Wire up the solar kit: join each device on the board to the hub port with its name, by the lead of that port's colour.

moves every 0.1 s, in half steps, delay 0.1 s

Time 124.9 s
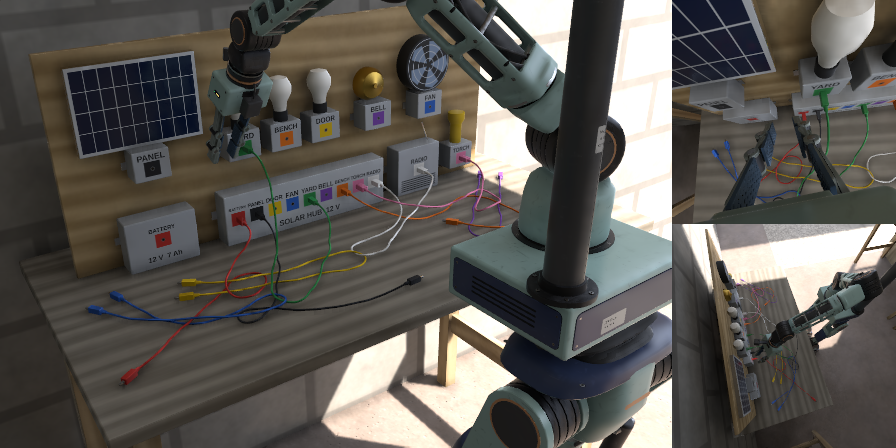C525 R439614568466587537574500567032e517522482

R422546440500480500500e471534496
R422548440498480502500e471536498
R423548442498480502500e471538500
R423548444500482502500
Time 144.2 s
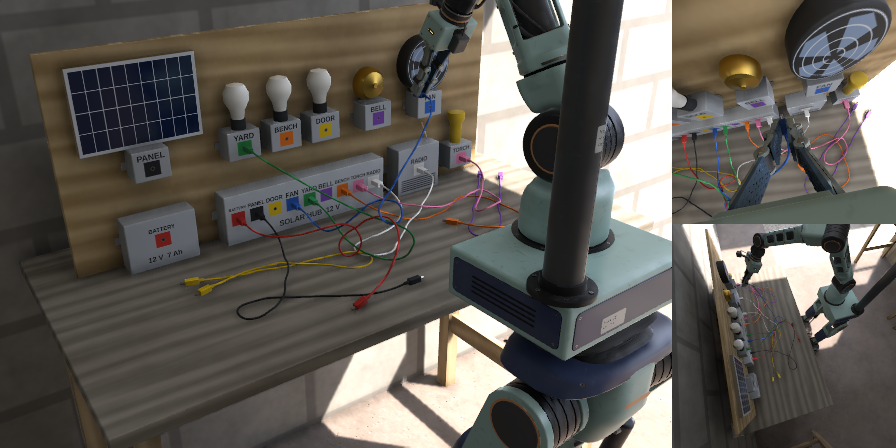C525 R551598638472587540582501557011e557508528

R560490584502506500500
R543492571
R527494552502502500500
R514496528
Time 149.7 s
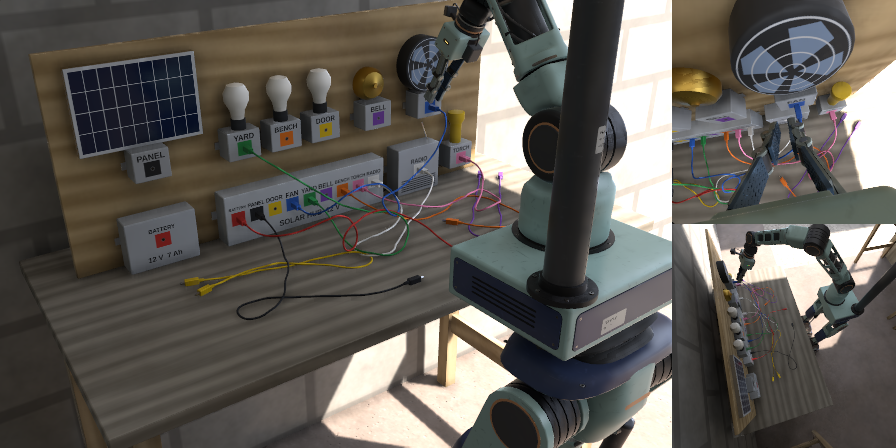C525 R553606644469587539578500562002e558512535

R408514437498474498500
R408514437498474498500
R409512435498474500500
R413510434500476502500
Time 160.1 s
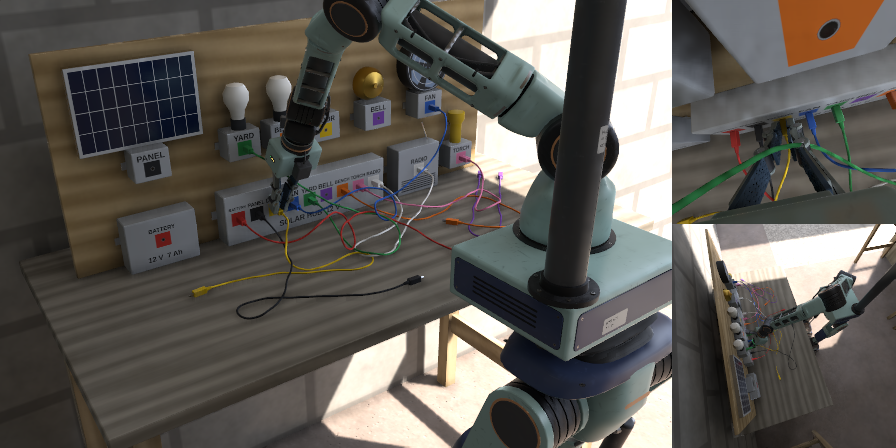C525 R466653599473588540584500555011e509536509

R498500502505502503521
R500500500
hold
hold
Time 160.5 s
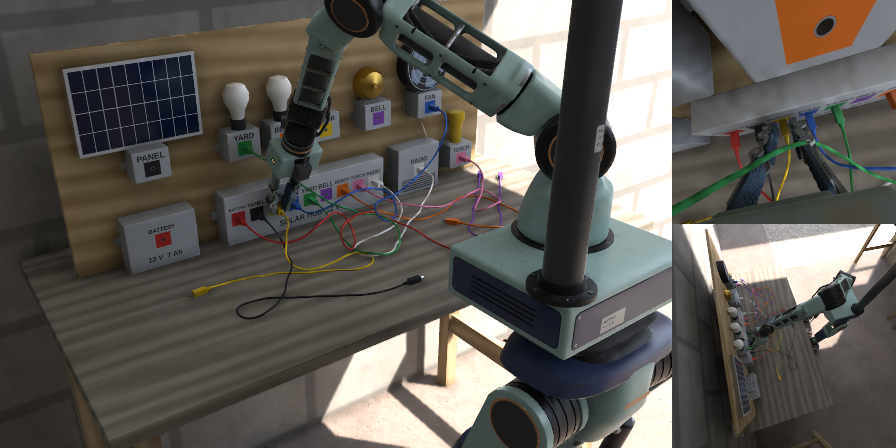C525 R466653599473587542584500554028e510535509

hold
hold
R504486481
R512472459
R518460439
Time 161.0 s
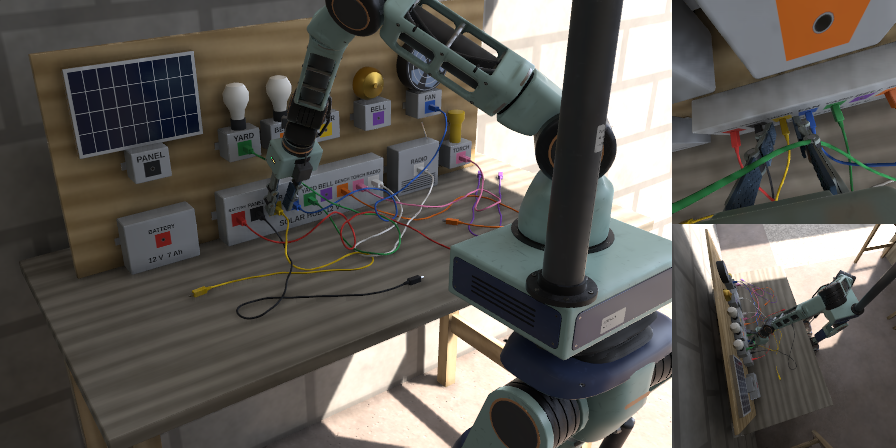C525 R467651597473586542584500554032e513530506

R526456429
R533456422
R537458419e541448432
R531466432
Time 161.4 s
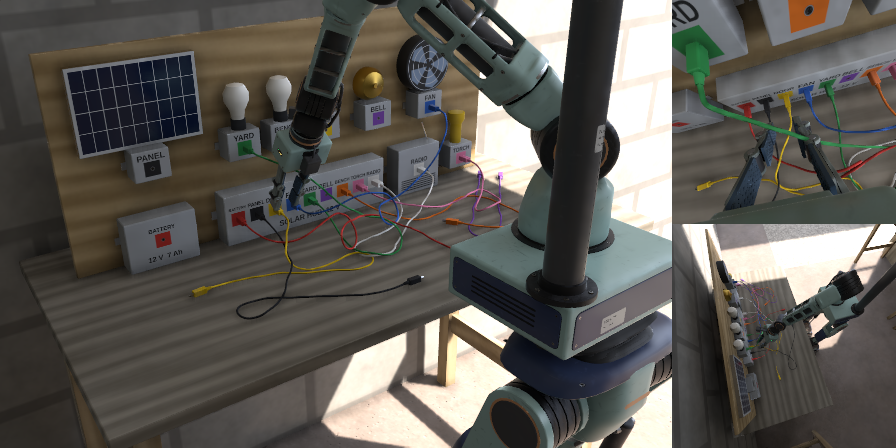C525 R473642581472586542584501554032e522517494

R521476453
R512488477500500498500
hold
R500500500
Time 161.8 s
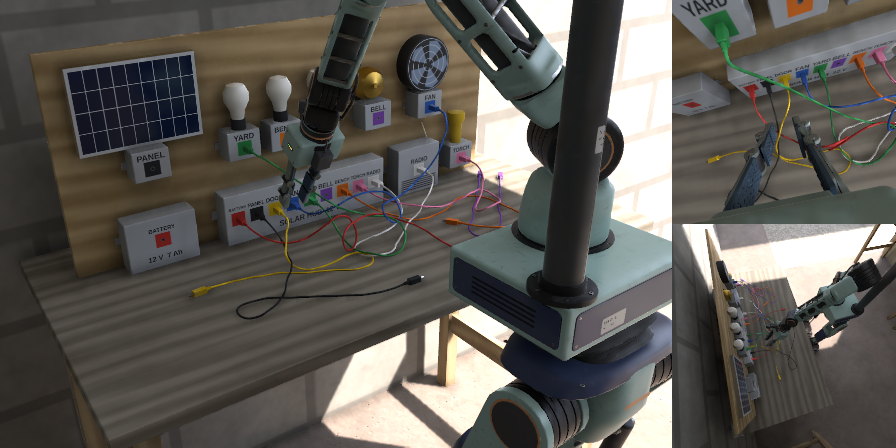C525 R477637572472586542584500555032e525514488

R500500500
hold
hold
hold
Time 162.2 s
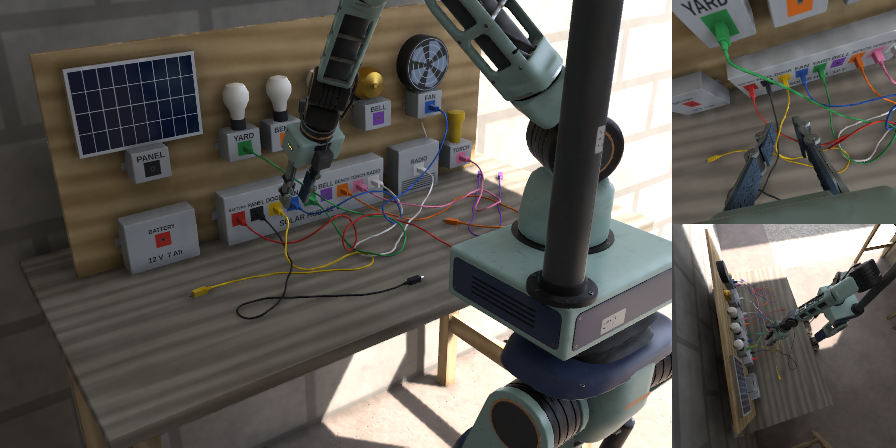C525 R477637572473586542584500554032e525514488

R515490501500516500500
R531476500500534500500
R542450497500548500500
R549430502500558498500
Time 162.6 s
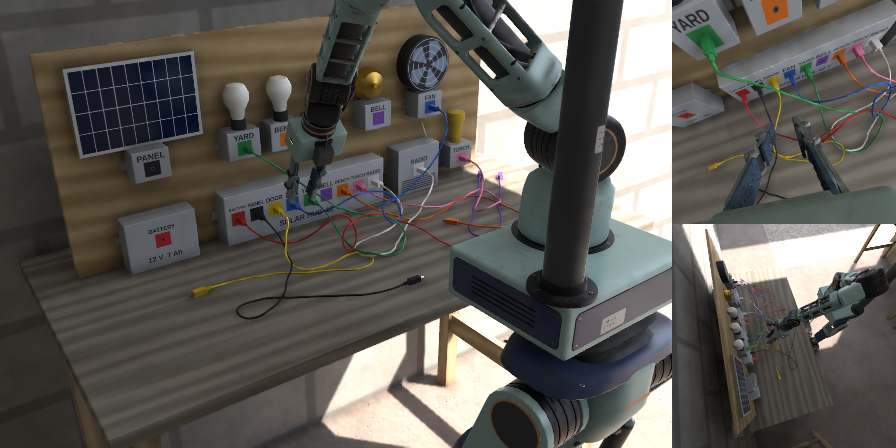C525 R483631572482587547594500535032e521519473

R554448503500564498500e453584397
R555484501502566500500e447594431
R557512501502566500500e447596460
R559524500500566498500
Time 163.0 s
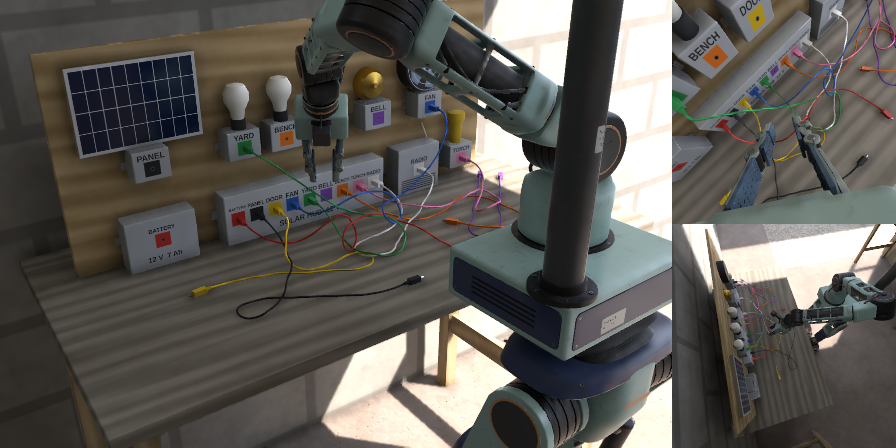C525 R495625572506587550599501488032e511538456

R559528500500566498500
R559528500500568498500
R559528498500568500500
R557528499500566500500e466562535
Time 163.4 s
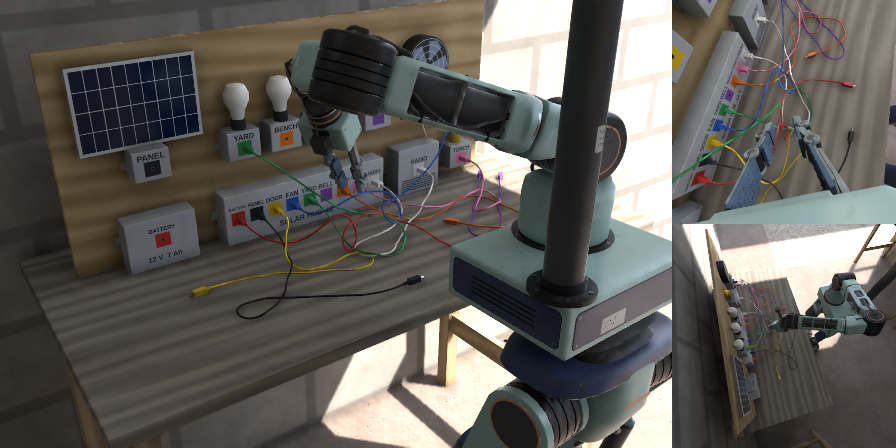C525 R506630572527587542584500447032e504550458

R557528499500566500500e469558547
R555528497500564500500e474548554
R556528497500566500500
R556528497500566500500
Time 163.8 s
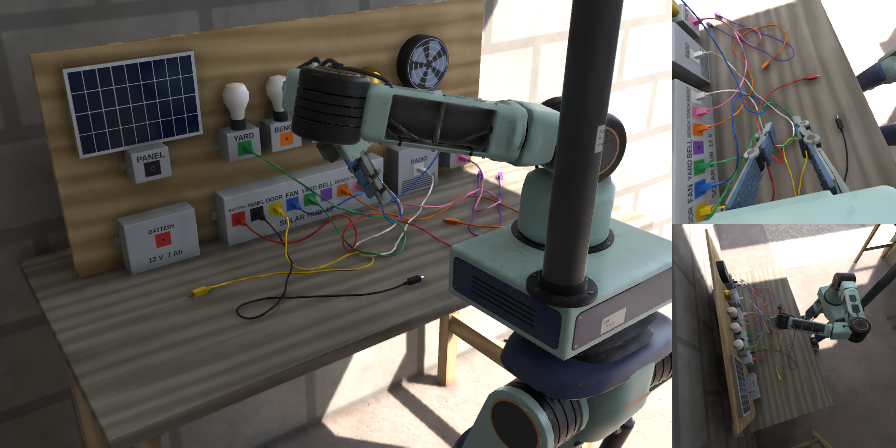C525 R520638572545587522543501410032e496565470

R555530499498566500500
R555530497498564500500e489530578
R555528497500564500500e494532579
R553526497500566500500
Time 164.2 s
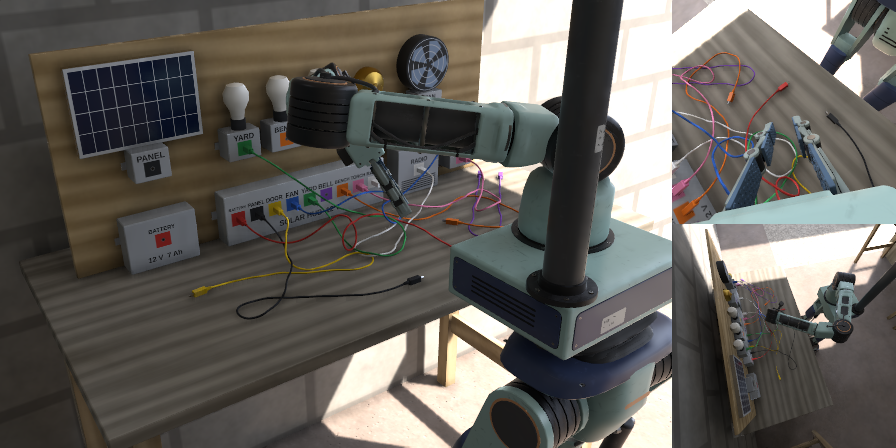C525 R532644571550587497495500400032e494571486

R555526499500566500500
R555524499500564500500
R555514497500564500500e515512585
R553506497500564500500e519510582
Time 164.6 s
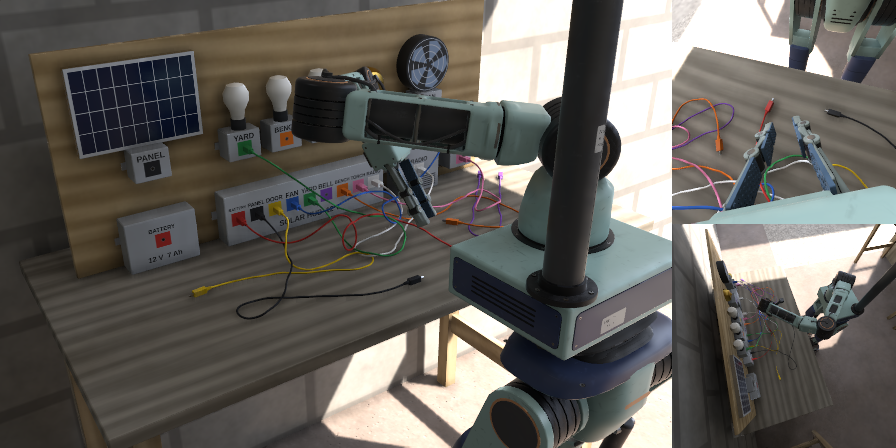C525 R544649571543586474447500415032e495574505

R553508497500566500500e523510583
R551514498500564500500e527512580
R542516497500552500500
R530510498500536500500
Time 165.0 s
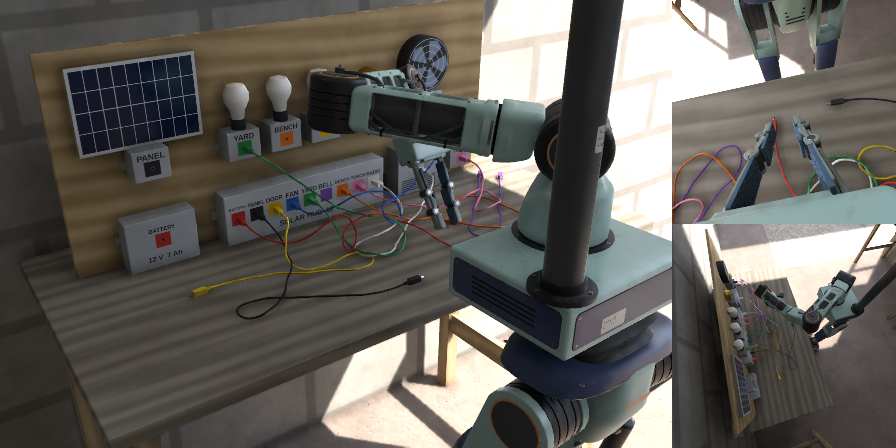C525 R555651571526587457415500447032e500576522

R516504499500520500500
hold
hold
hold
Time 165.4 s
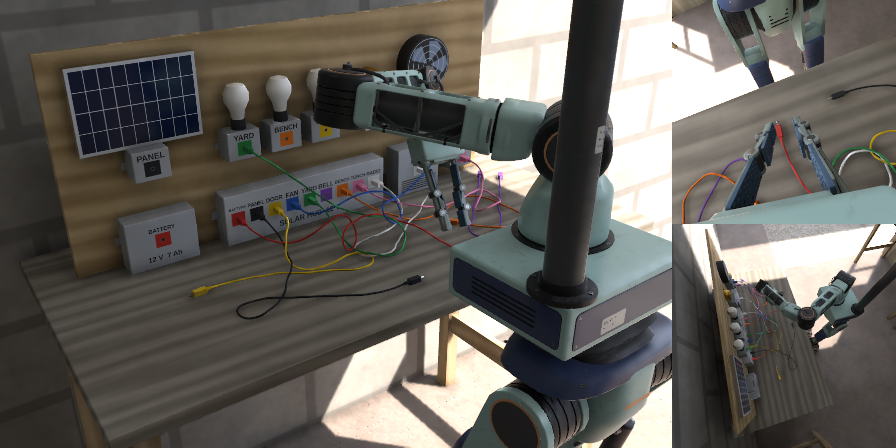C525 R557652571522587455410500455032e502576525

R500500502500500500500
hold
hold
hold
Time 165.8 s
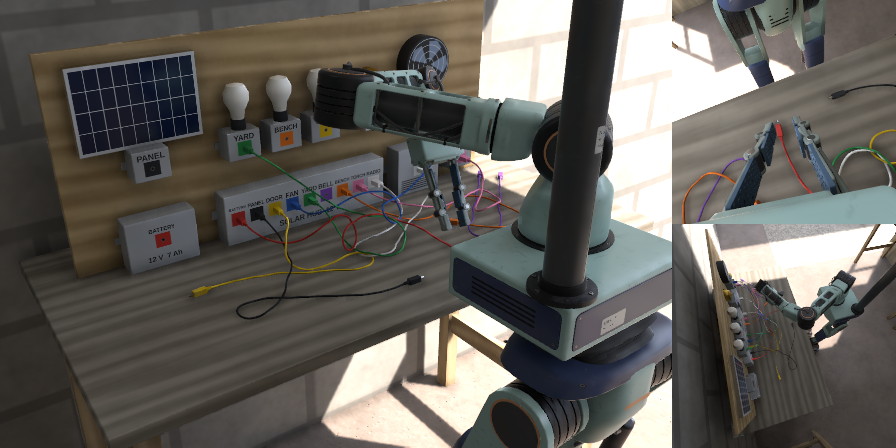C525 R557652571522587455410500455032e502576525

R513528503
R524556509500498500500
R522564510
R513554505e504536511
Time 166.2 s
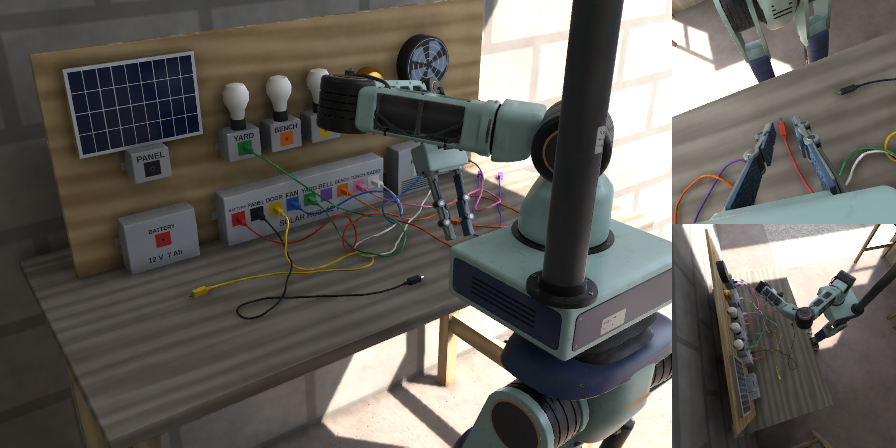C525 R561662573522586455411499455032e504581529

R507536503
R502518502
R500506500
hold
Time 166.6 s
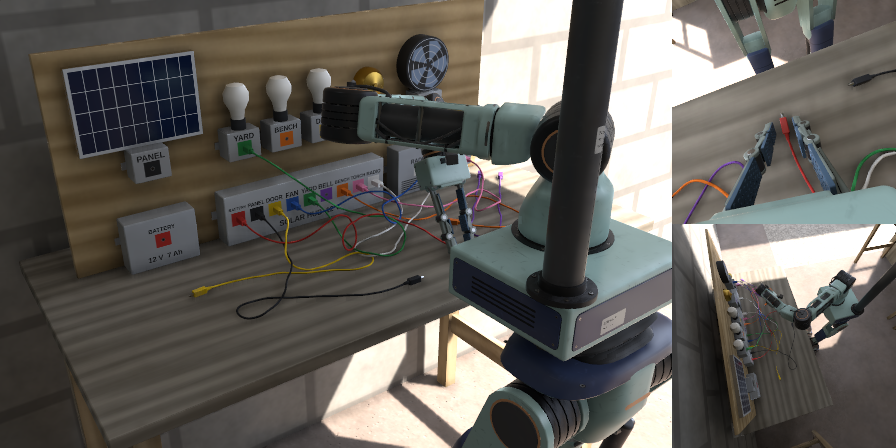C525 R561667573523586455411500455032e504585530

hold
R500500500500500500468
hold
hold
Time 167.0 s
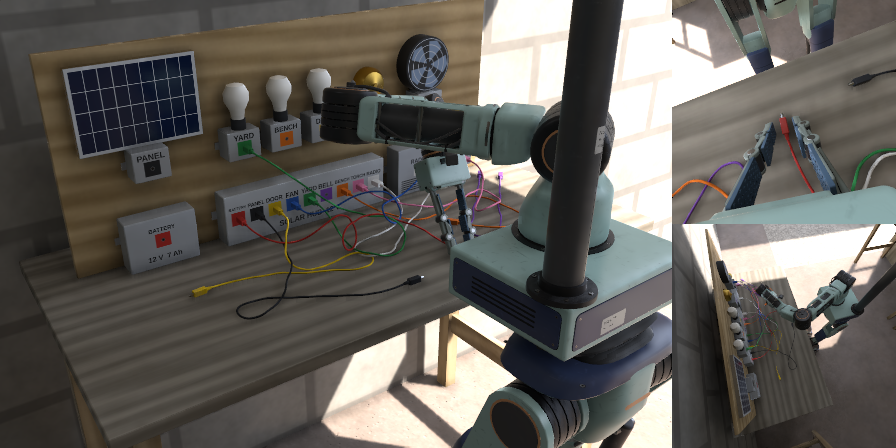C525 R561667573523586455411500455025e504585530

hold
hold
hold
hold
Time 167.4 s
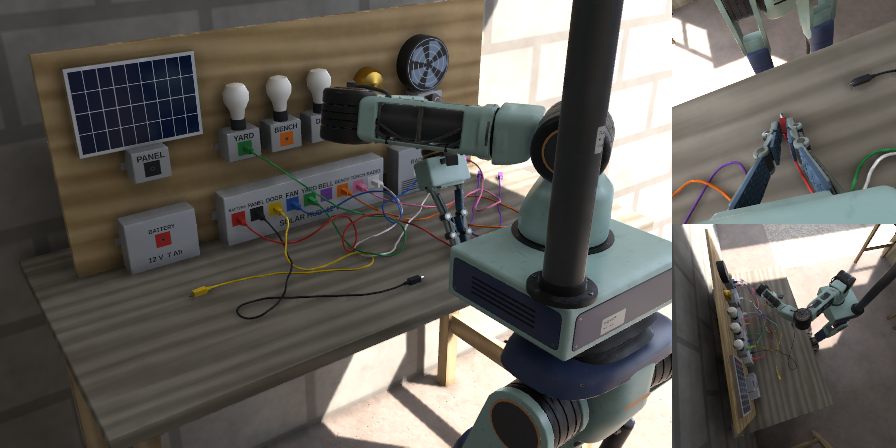C525 R561667573523586455411500455011e504585530

hold
R496472499500494500500
R492440500500486500500
R487410498500480500500e482454463
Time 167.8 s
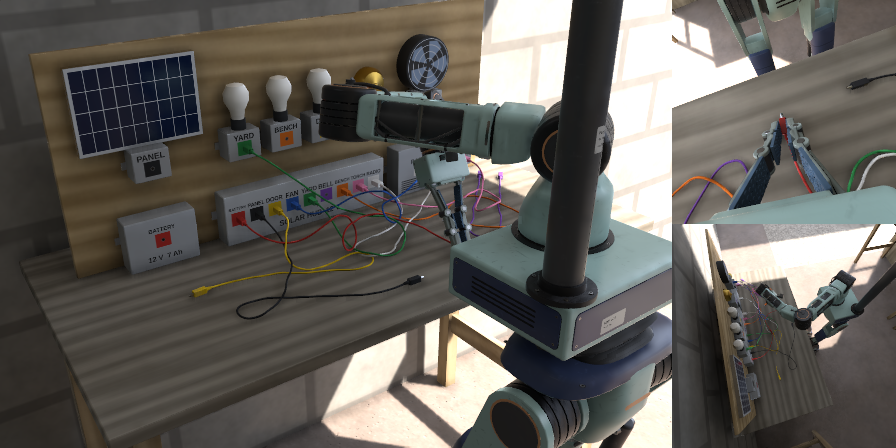C525 R560660573525587457413500450011e503581528

R485396497500476498500e483450458
R479388496500470498500e484444450
R470390494498464500500e484444442
R457394490498456500500
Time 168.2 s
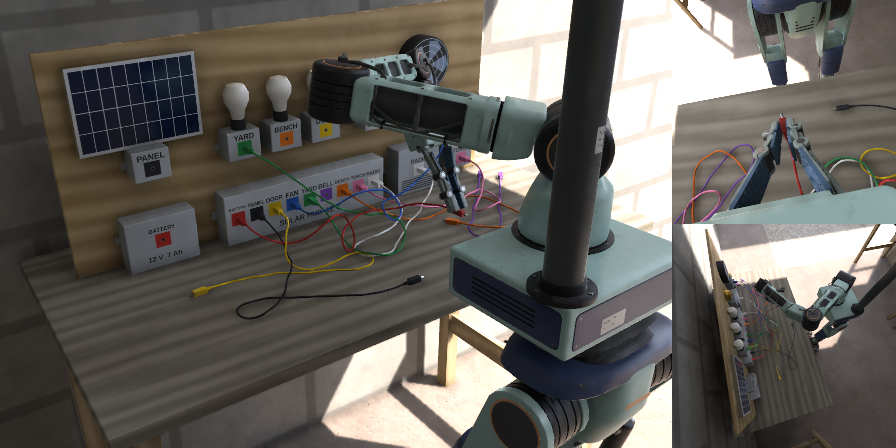C525 R556637572534587464426500432011e499569516

R442406485498448498500
R429430480500440498500
R419454476500436500500e487478386
R411480473500436500500
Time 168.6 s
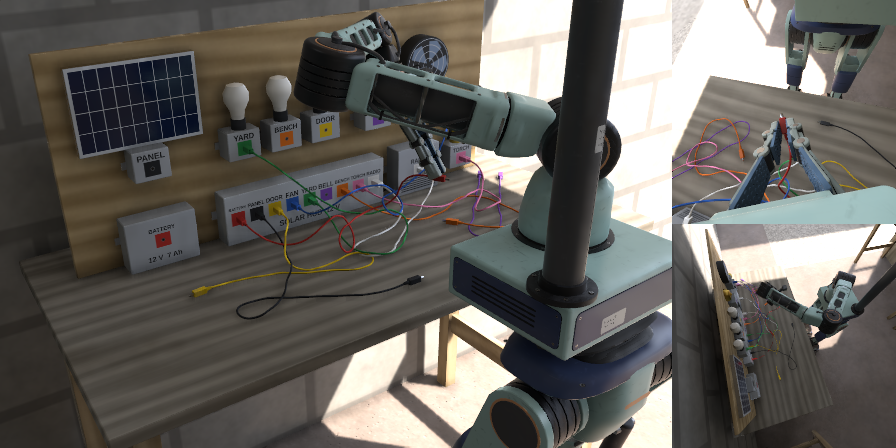C525 R541621568546587482462500407011e496560493

R408500472500436500500
R407510472498436500500
R407512472498436500500
R404516471500436502500e516502407
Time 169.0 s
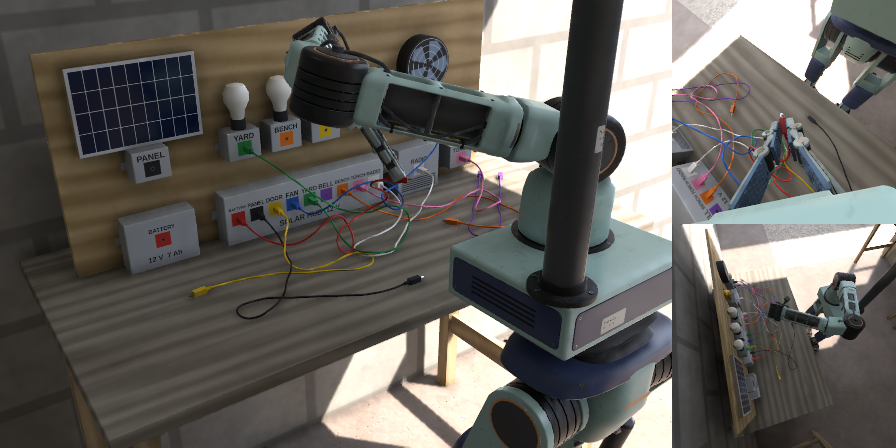C525 R521622561550586505510500401011e498558471

R404516471500436502500e520504410
R406514470500436502500e524500419
R404514471498436502500e526494429
R402514471498434502500e528492435
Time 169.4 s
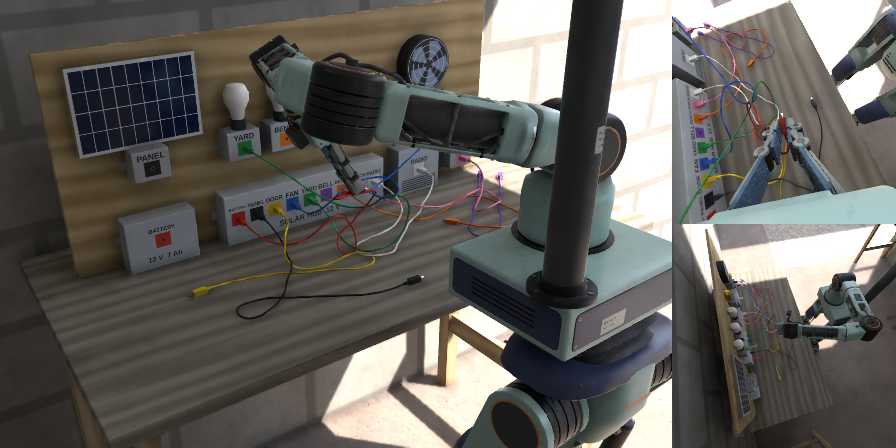C525 R500625554541587528556500417011e503559453

R404514471500434500500
R404514469500436500500
R404514471500436502500
R404514471498436502500
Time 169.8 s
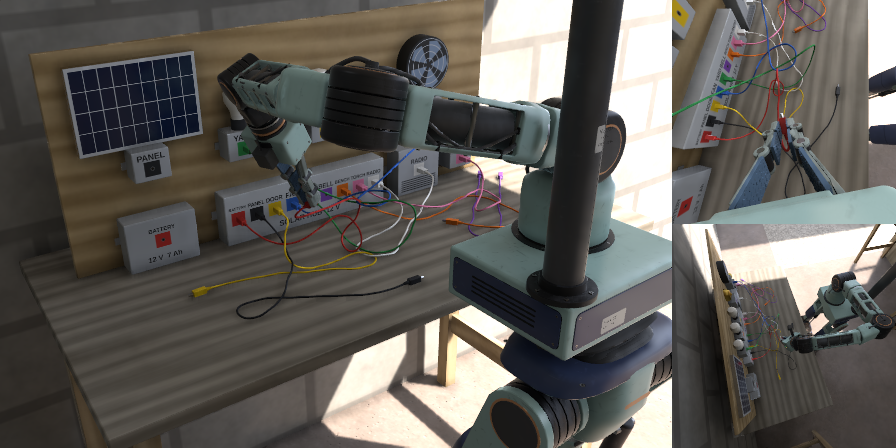C525 R478628547524586544589499454011e509557443

R404514471498436502500e521482475
R402514471498436502500e516482487
R399514476500436502500e510476500
R392512491500438502500e497474523
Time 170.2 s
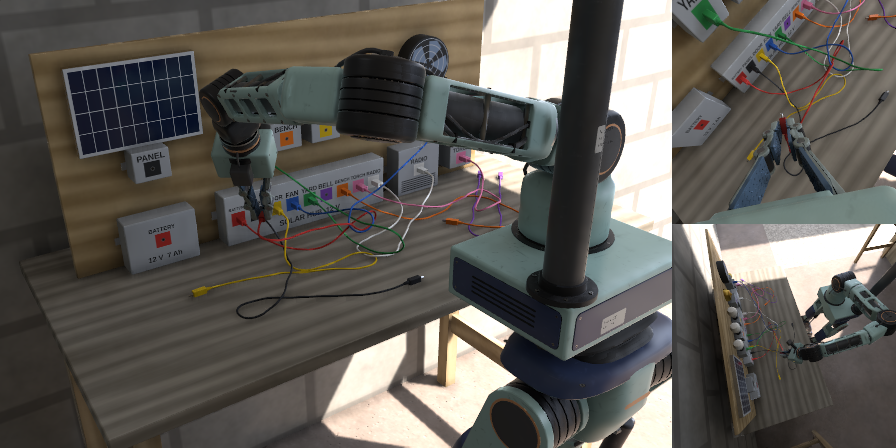C525 R457631540500587550600499501011e512553440

R390512510498442502500e481478549
R388512533498448502500
R396508550498456502500
R401506563498466502500
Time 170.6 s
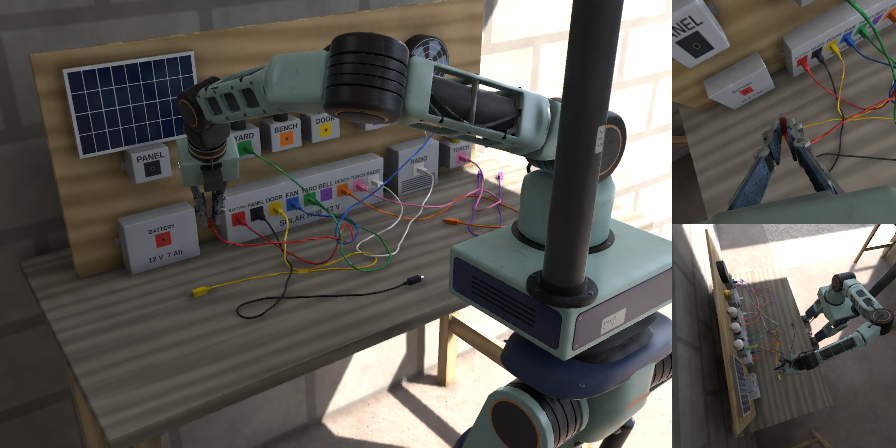C525 R433634546482587546592499539011e506550454

R410504567498472502500e462520595
R428504558500480502500
R452502545500486502500
R476500523500492502500
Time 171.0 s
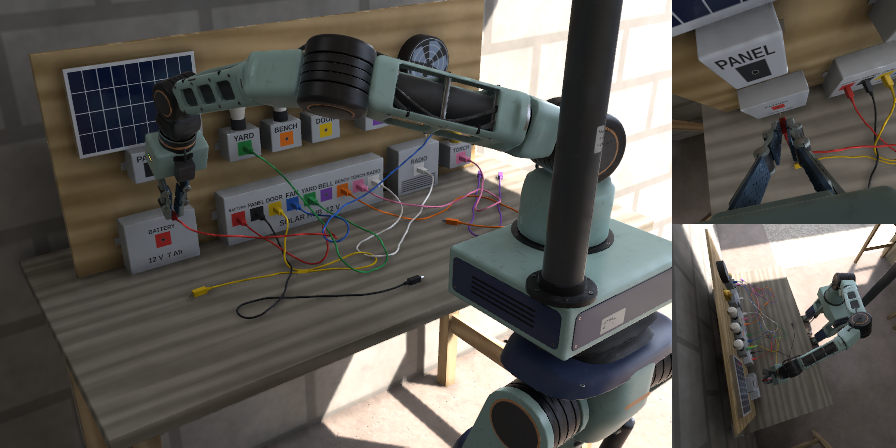C525 R416635557475587542584499554011e499555471

R492500512
hold
hold
hold
hold
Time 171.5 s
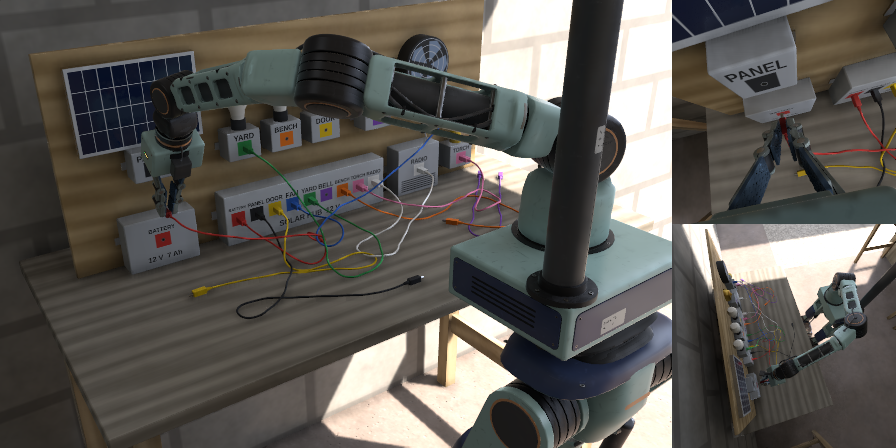C525 R415635558473587541584500555011e498555472

hold
R500522500
R498544500
R496560503
R496560503498500502500
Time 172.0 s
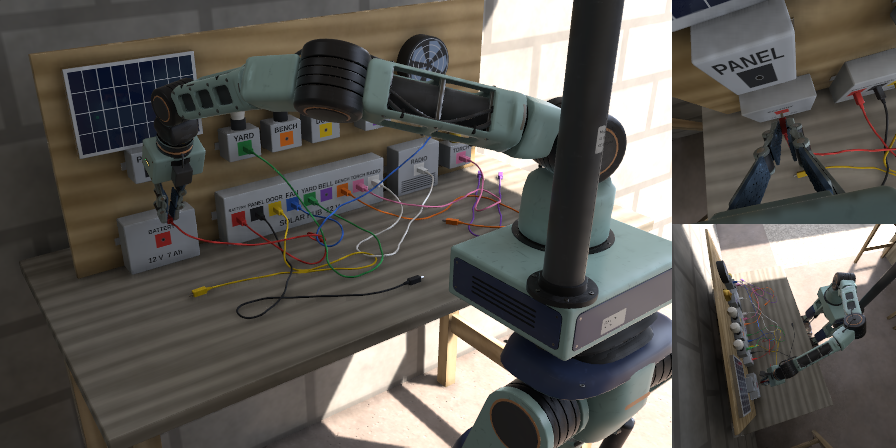C525 R415641558474587542584499554011e497559473

R496556501
R496546501
R496530503
R497514505
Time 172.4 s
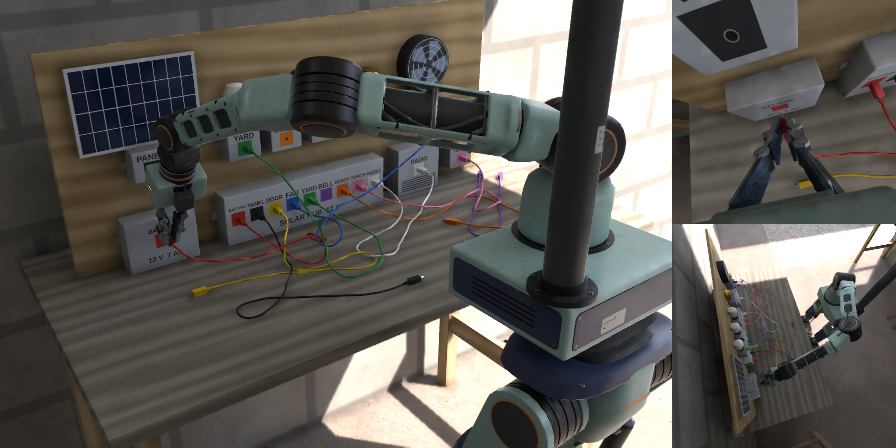C525 R414652559473587541584500554011e496563475

R496504509
R494502511
R493500514e496516509
R491500514e496516511
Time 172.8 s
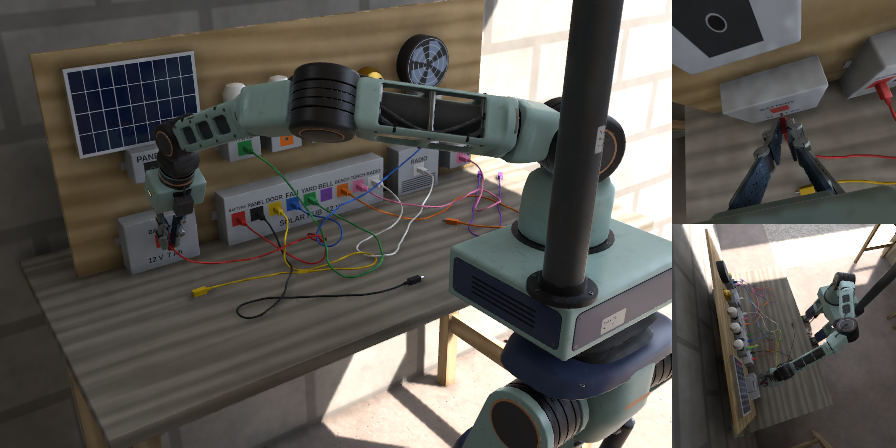C525 R413654561473587541584501554011e495566477

R489498517
R486500521
R483502528
R481502535
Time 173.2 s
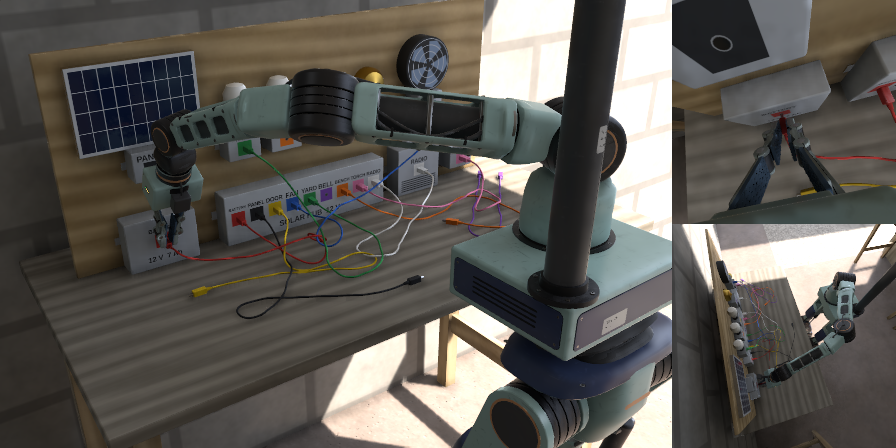C525 R412653562474588539584500554011e494568480

R488502523
hold
hold
hold
R494502509
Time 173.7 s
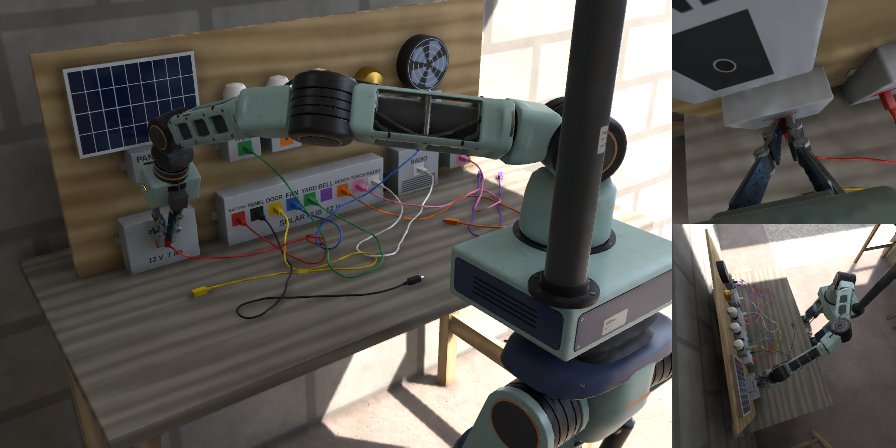C525 R411653564475589539584500555011e494569483

R500502500507500505521
R502502498505500503500
R502502498
R500498498
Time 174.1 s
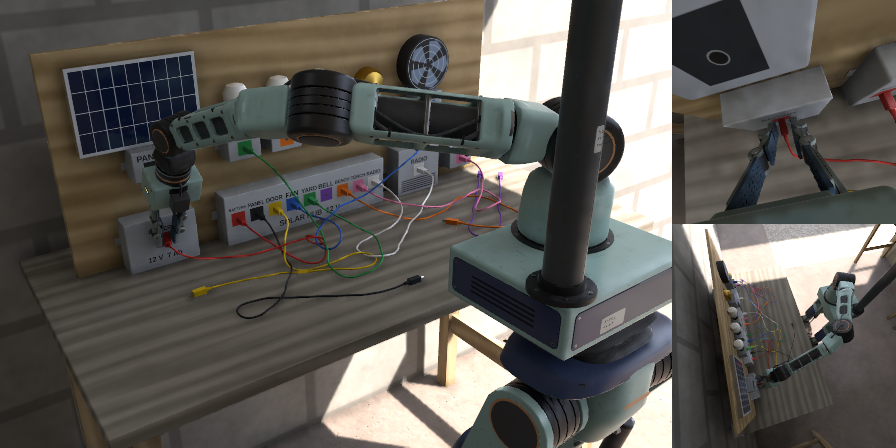C525 R411654564473587541584500555032e494568480

hold
hold
hold
hold
R509478486
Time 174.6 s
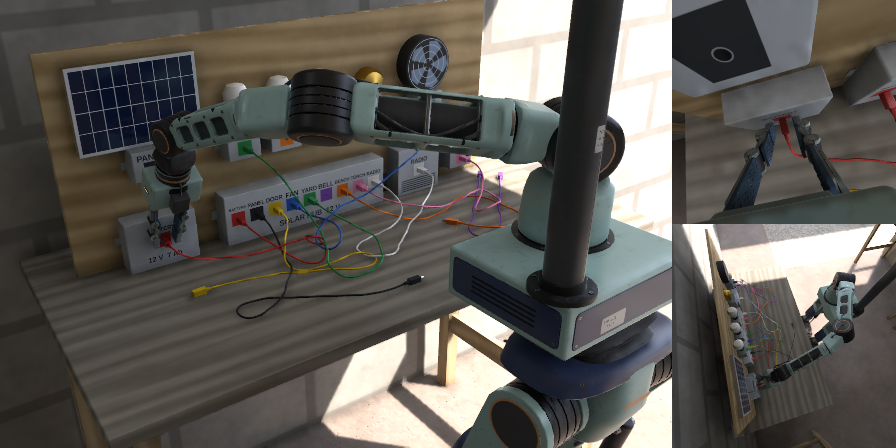C525 R411653563473587541584500555032e494567480

R519454472500500500468
R525428460
R530418455e525440444
R537414452
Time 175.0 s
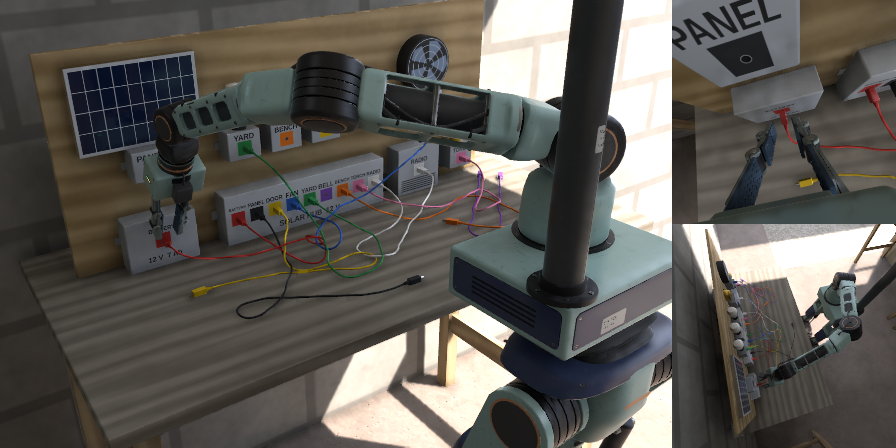C525 R415642557472587541584501555019e499555470

R547422450500502498500
R567448458500504498500
R586472470500506498500
R594476501500510498500e539454463
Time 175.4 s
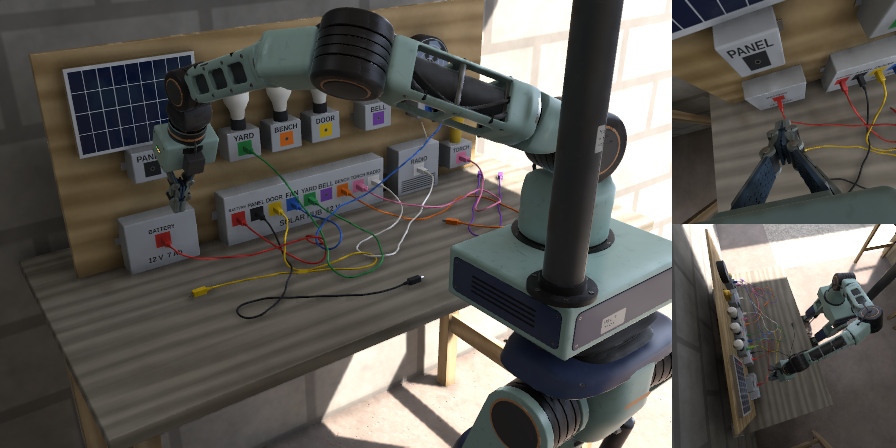C525 R428628547473587541585501553000e508541458

R592470530500512498500e530460486
R588466551500512498500e526458507
R588466560500512498500e522458518
R586472562500510498500e519464523
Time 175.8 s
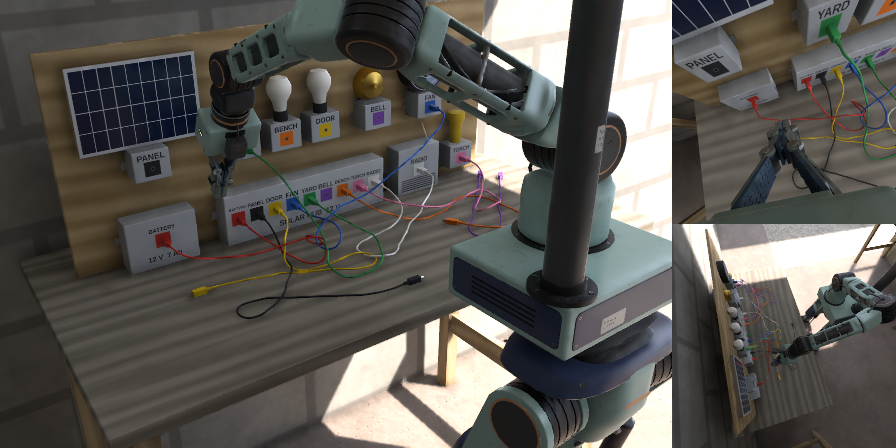C525 R445622553476587543588501548000e514534457

R586476562502510498500
R586484560502512498500
R586490562500512500500
R586500562500512500500
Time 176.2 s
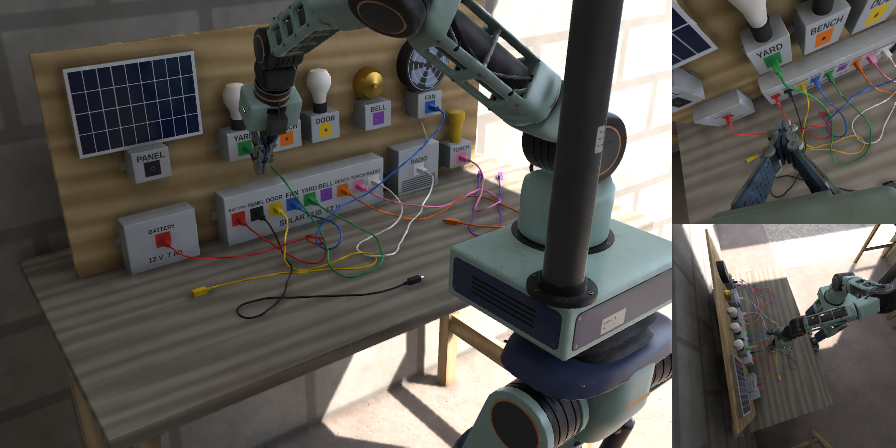C525 R466617568480587545592500539000e519524465

R589510564500512498500e504482540
R586518560500512498500e501488545
R584526560502512500500e503488553
R582530561502512500500e504488558
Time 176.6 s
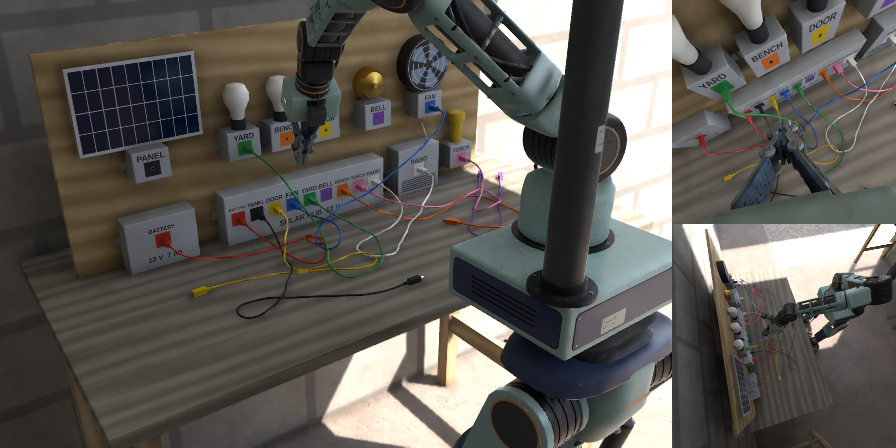C525 R485619582484587546595501531000e520519476

R581534559500510500500e505490566
R581538557500510500500e509492572
R581542557500510500500
R579542555502510500500
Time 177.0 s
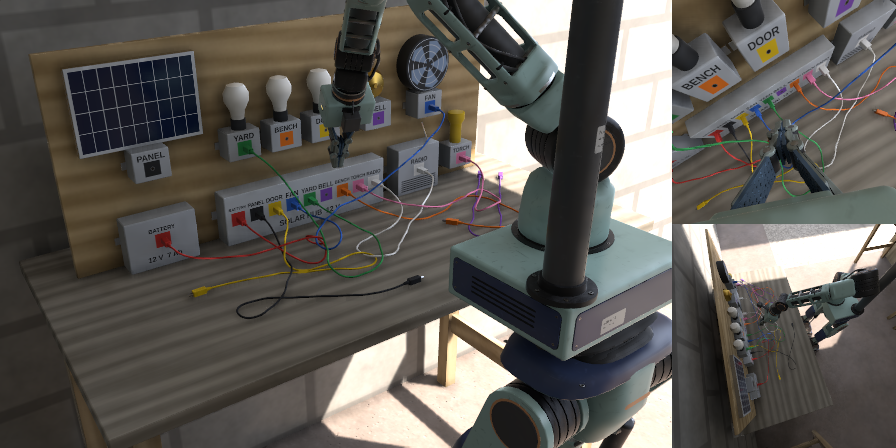C525 R503627595488587548597501524000e522517492

R579538555502510500500
R581516557500510500500e518500566
R579492555500510500500e514500548
R548488533e509500525
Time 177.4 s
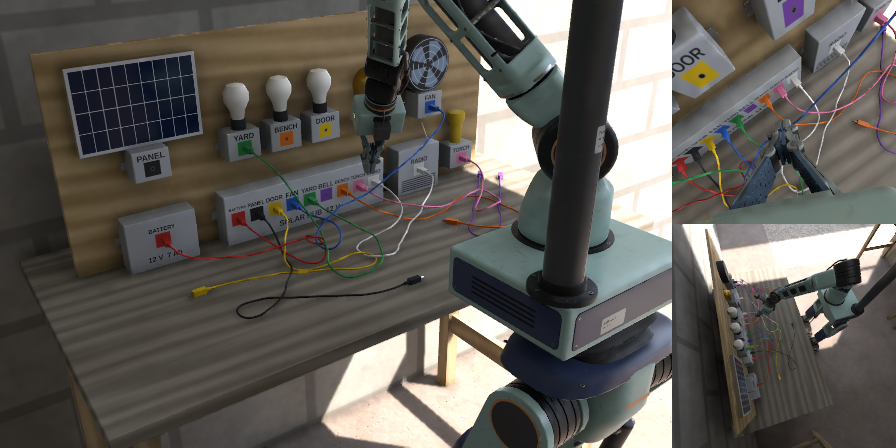C525 R520633608492587549599501516000e526516507

R517494511e504500507
R500500500500502498500e498502498
Re498502498
R498500500500500500500
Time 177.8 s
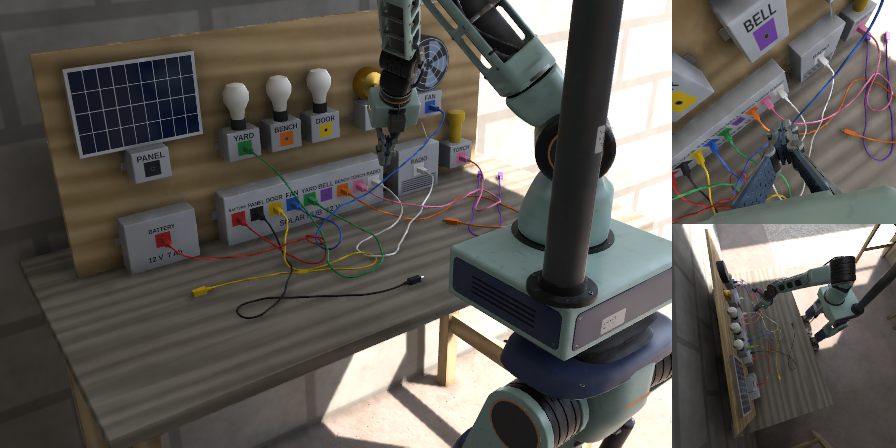C525 R524632611493587549599500514000e527516508

hold
hold
R533482524500504500500
R567462548500508500500e511498522
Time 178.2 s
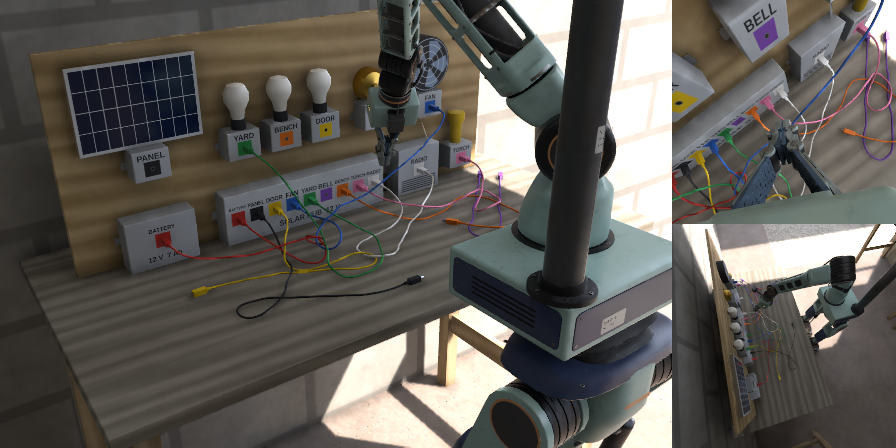C525 R525632612493587549599500514000e528516509

R583454559500510500500
R581456559500510500500
R581458559500512500500
R581458559500512500500e514508540
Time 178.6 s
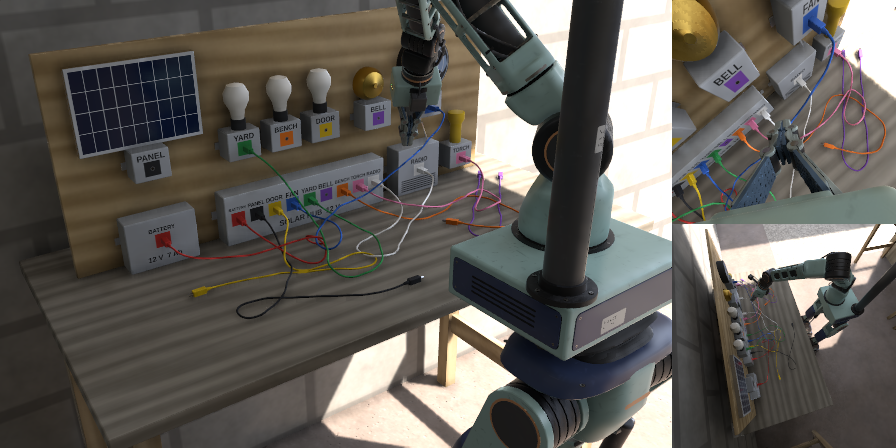C525 R542622624497587549600500506000e531516517

R581462559502510500500e515510544
R581468559502510500500e520512549
R584476560502510500500e523518554
R586484562502512500500e525524560
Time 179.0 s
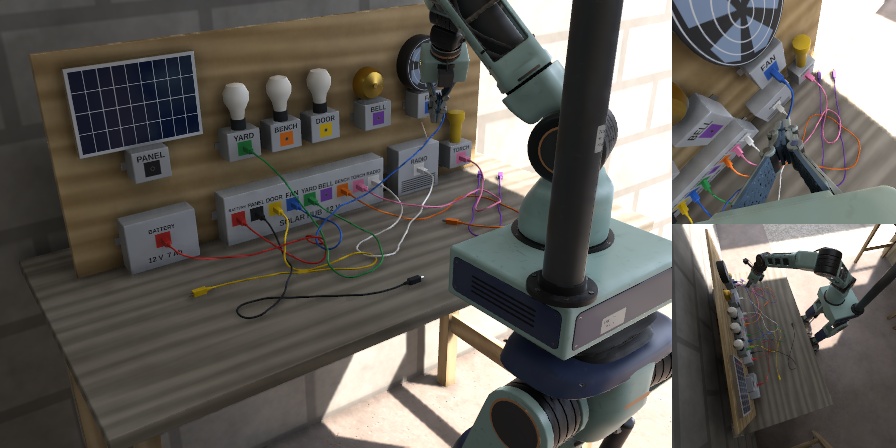C525 R560614638501587549600500498000e535519528

R587496564500512500500e528528566
R586506562500512500500e532532569
R586518562502510500500e536538568
R583526559502510500500e538542568
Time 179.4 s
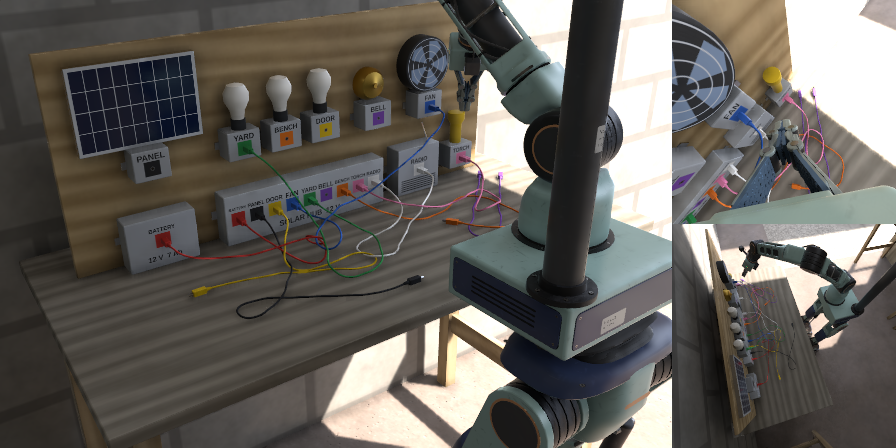C525 R579614652505587548599500490000e542527543

R579538557502510500500e540548565
R574552554502510500500e539554563
R567566550502508500500e539560559
R560574543502508500500
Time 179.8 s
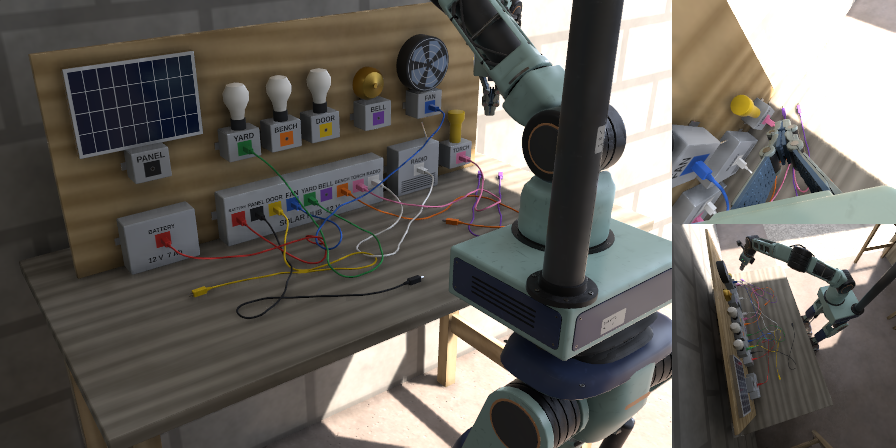C525 R596624664509587548598500482000e551539558

R553582538504508499500
R543586532504506499500
R531574524502504500500
R517554515
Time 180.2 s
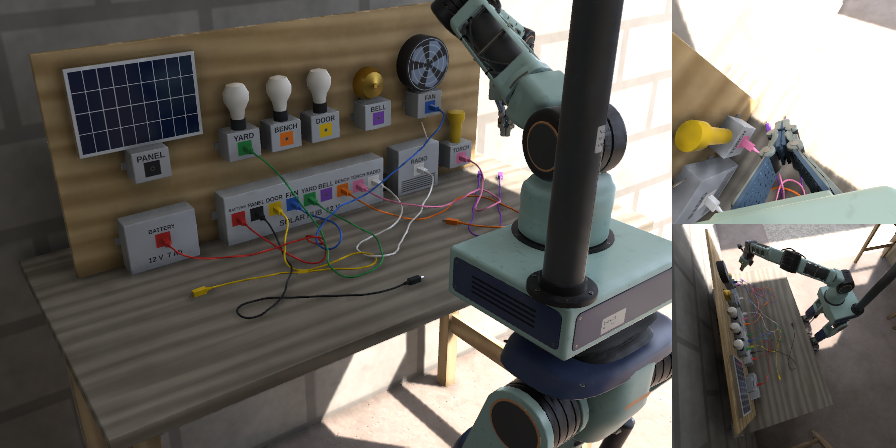C525 R607642672511587548597500477000e559552567

R507528507
hold
R500500500
hold
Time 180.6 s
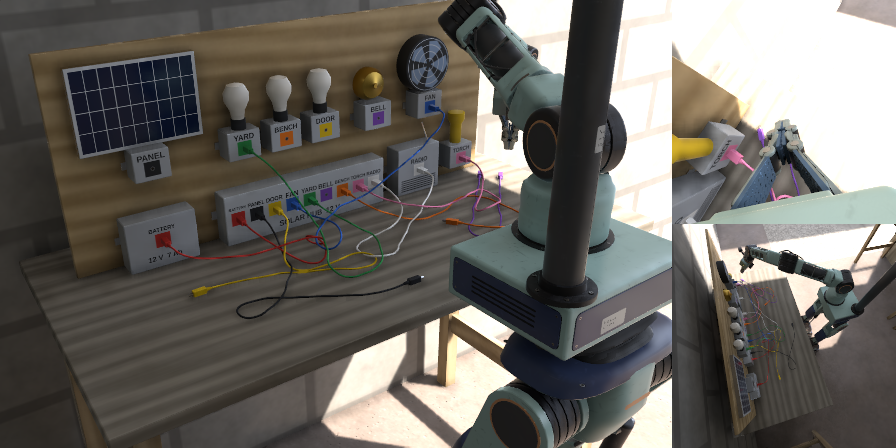C525 R608647673511587548597500477000e560554568

hold
hold
hold
R495524503500500500532
R489550506e494534509
